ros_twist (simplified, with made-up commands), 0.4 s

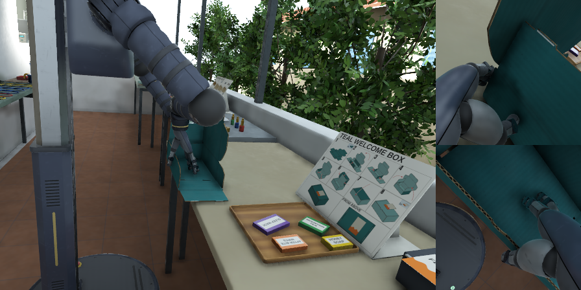R 264 -49 847, -56 -7 -83, 82 11 -56, 87, tips 13 51 123, 26 143 98, 7 164 86, -18 146 97, -40 123 85. L 384 123 853, -43 -78 -45, -89 45 7, 67, tips 14 -38 121, 14 -121 115, 0 -120 124, -14 -123 115, -32 -112 97. Base. Camera 36 -1048 1234, 37 89 -28, 93 -35 11

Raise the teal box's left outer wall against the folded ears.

right_twist: {linear: {x: 0.000, y: -0.001, z: -0.007}, angular: {x: 0.01, y: -0.03, z: 0.00}}
right_gripper: {position: 0.072}
right_thumb: {thumb_x: 0.000, thumb_y: 0.000, thumb_z: 0.000}
right_index: {index_x: 0.000, index_y: 0.000, index_z: 0.000}
right_middle: {middle_x: 0.000, middle_y: 0.000, middle_z: 0.000}
right_ring: {ring_x: 0.000, ring_y: 0.000, ring_z: 0.000}
right_little: {little_x: 0.000, little_y: 0.000, little_z: 0.000}
left_twist: {linear: {x: 0.000, y: 0.000, z: 0.000}, angular: {x: 0.00, y: 0.00, z: 0.00}}
left_gripper: {position: 0.064}
left_thumb: {thumb_x: 0.000, thumb_y: 0.000, thumb_z: 0.000}
left_index: {index_x: 0.000, index_y: 0.000, index_z: 0.000}
left_middle: {middle_x: 0.000, middle_y: 0.000, middle_z: 0.000}
left_ring: {ring_x: 0.000, ring_y: 0.000, ring_z: 0.000}
left_little: {little_x: 0.000, little_y: 0.000, little_z: 0.000}
cmd_vel: {linear: {x: 0.000, y: 0.000}, angular: {z: 0.000}}
